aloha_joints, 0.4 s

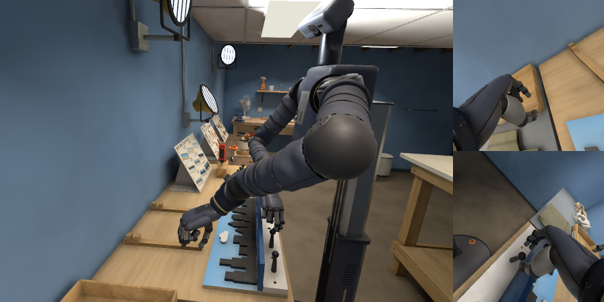R joints 35 18 -94 113 40 -56 -10, 191 102 130, -1 0 -100, -24 97 0, 35, tips 15 22 124, 23 72 125, 6 72 125, -10 42 65, -21 39 58. L joints 65 72 -110 122 4 -56 101, 442 318 183, 11 2 -99, -98 -18 -11, 19, tips 15 -23 124, 16 -70 125, 6 -43 74, -10 -40 66, -22 -39 60. Torso joints 929. Base. Camera 310 877 614, 8 -96 -27, -100 -9 4
[1.142, 1.250, -1.928, 2.137, 0.076, -0.985, 1.765, 0.20, 0.015, -0.023, 0.124, 0.016, -0.070, 0.125, 0.006, -0.043, 0.074, -0.010, -0.040, 0.066, -0.022, -0.039, 0.060, 0.612, 0.308, -1.632, 1.973, 0.706, -0.975, -0.175, 0.37, 0.015, 0.022, 0.124, 0.023, 0.072, 0.125, 0.006, 0.072, 0.125, -0.010, 0.042, 0.065, -0.021, 0.039, 0.058, 0.929, 0.000, 0.000, 0.000]

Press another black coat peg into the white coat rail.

[1.142, 1.248, -1.928, 2.138, 0.077, -0.989, 1.765, 0.20, 0.015, -0.022, 0.124, 0.015, -0.070, 0.125, 0.006, -0.043, 0.074, -0.010, -0.040, 0.065, -0.021, -0.039, 0.060, 0.619, 0.366, -1.622, 2.031, 0.710, -0.978, -0.169, 0.36, 0.015, 0.022, 0.124, 0.023, 0.072, 0.125, 0.006, 0.072, 0.125, -0.010, 0.041, 0.066, -0.021, 0.039, 0.059, 0.929, 0.000, 0.000, 0.000]
